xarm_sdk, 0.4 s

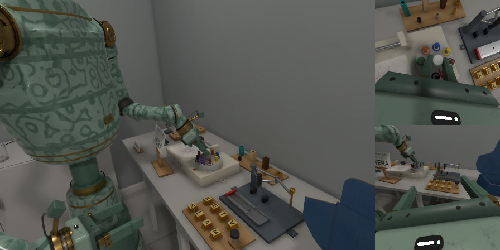R 299 -256 175, 65 76 -8, 75 -61 25, 110. L 441 186 116, 59 9 -80, 15 -99 0, 25. Base. Camera 543 -630 543, -19 92 -35, 98 18 -8
right.set_servo_cartesian([298.9, -255.6, 174.7, 107.5, -74.7, 122.7])
right.set_gripper_position(850)
left.set_servo_cartesian([441.1, 185.7, 115.9, 179.9, -36.8, 8.8])
left.set_gripper_position(191)
base.move(0.0, 0.0, 0.0)

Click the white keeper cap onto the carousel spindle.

right.set_servo_cartesian([298.2, -255.7, 174.7, 107.3, -74.7, 122.9])
left.set_servo_cartesian([440.4, 184.6, 117.6, 179.9, -36.8, 8.8])
left.set_gripper_position(346)
base.move(-0.1, 0.1, 0.0)
